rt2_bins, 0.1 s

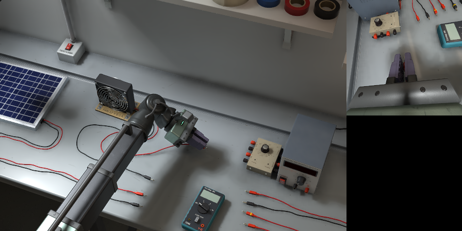R 717 -249 70, -8 -87 -49, -100 9 0, 7. Base. Camera -148 -539 1367, 57 25 -79, 35 -94 -4

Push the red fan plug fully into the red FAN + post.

0 138 115 125 133 127 129 255 128 128 128
